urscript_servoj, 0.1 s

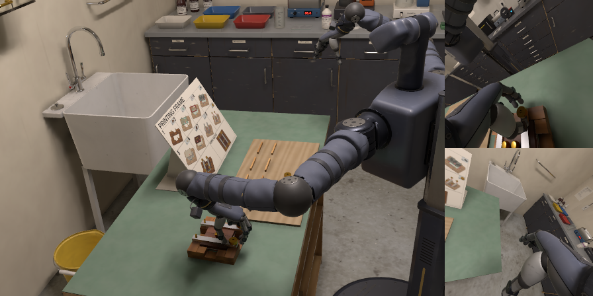R joints 97 53 -62 107 -106 97 -132, 537 -246 293, 0 0 -100, 100 0 0, 96, tips 15 -12 123, 21 106 124, 4 106 125, -13 107 122, -28 104 102. L joints 82 104 -92 91 115 -109 -140, 227 566 56, 0 0 -100, 63 77 0, 34, tips 15 -23 124, 24 -72 126, 6 -71 125, -10 -41 61, -22 -40 54. Torso joints 655. Base. Camera -607 1228 966, 68 -54 -50, -65 -75 -8
servoj([1.6855, 0.9308, -1.0865, 1.8696, -1.8530, 1.7005, -2.2974]) # right
rq_move(0) # right
set_thumb([0.015, -0.012, 0.123]) # right
set_index([0.021, 0.106, 0.124]) # right
set_middle([0.004, 0.106, 0.125]) # right
set_ring([-0.013, 0.107, 0.122]) # right
set_little([-0.028, 0.104, 0.102]) # right
servoj([1.4293, 1.8125, -1.6033, 1.5935, 2.0033, -1.9096, -2.4444]) # left
rq_move(166) # left
set_thumb([0.015, -0.023, 0.124]) # left
set_index([0.024, -0.072, 0.126]) # left
set_middle([0.006, -0.071, 0.125]) # left
set_ring([-0.010, -0.041, 0.061]) # left
set_little([-0.022, -0.040, 0.054]) # left
set_torso([0.655])
set_base([0.000, 0.000, 0.0000])

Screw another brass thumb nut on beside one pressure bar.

rq_move(164) # left
set_thumb([0.016, -0.022, 0.124]) # left
set_ring([-0.010, -0.041, 0.063]) # left
set_little([-0.021, -0.039, 0.058]) # left
set_base([0.000, 0.000, 0.0001])
